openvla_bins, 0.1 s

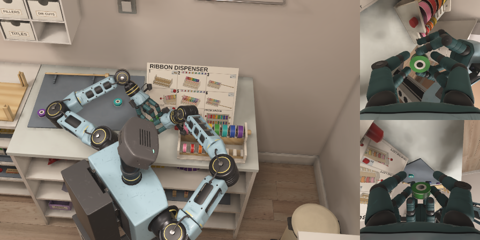R -94 10 1781, -56 16 81, -59 62 -52, 50, tips 19 -33 131, 19 33 131, -19 29 133, -19 -24 132. L -114 -11 1778, 58 77 25, 56 -16 -81, 39, tips 19 28 131, 19 -27 131, -19 -28 130, -19 27 131. Base. Camera 1544, 2 -63 -77

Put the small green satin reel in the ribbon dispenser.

131 129 128 127 129 126 115 128 128 128 128 128 128 128 128 128 128 128 128 122 121 127 128 127 128 88 128 128 128 128 128 128 128 128 128 128 128 128 128 128 128
